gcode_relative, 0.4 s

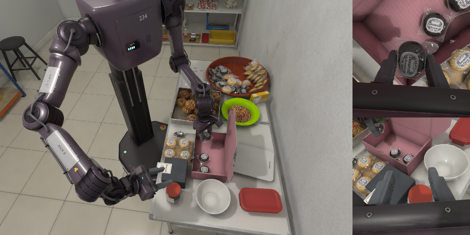R 558 -213 240, 12 85 -51, 99 -14 0, 50. L 471 98 116, 16 0 -99, -3 -100 0, 39. Base. Camera 852 -371 971, -51 39 -77, 63 77 -3

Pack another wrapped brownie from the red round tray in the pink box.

T2 G91 G1 X1.3 Y0.1 Z-25.8 A0.0 B0.0 C0.0 S38.7
